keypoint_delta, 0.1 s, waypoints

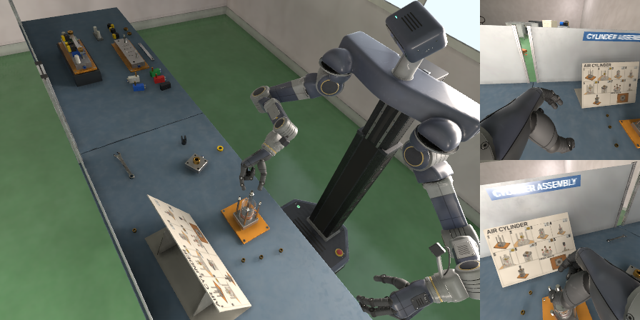R 142 890 639, 4 73 -68, -100 -1 -6, 25, tips 15 19 125, 15 75 126, 6 43 74, -10 40 66, -22 39 59. L 441 810 271, -43 79 44, 71 0 71, 69, tips 15 -4 125, 24 -89 125, 6 -88 125, -10 -40 66, -21 -39 60. Base. Camera 1122, 9 76 65, 99 -11 0

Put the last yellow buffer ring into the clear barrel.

R500501500504501500495501500t500499500i500499500m500500500r500500500l500500499 L501500499503499504496499497t500500500i500500500m500500500r500500500l500499498 B500500500
